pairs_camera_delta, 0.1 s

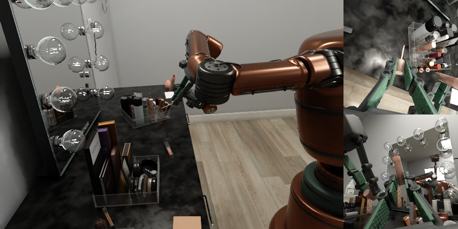R 16 -123 1241, -70 -28 -66, -43 -57 70, 17. L 20 -69 1156, -51 72 47, -22 -63 74, 18. Camera 564, -5 -91 -42

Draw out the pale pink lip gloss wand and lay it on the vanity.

R: position x=+0 y=+0 z=+0 grip=-9 | L: position x=+4 y=+47 z=+20 rotation rx=-11.7 ry=-4.4 rz=+12.3 grip=-8
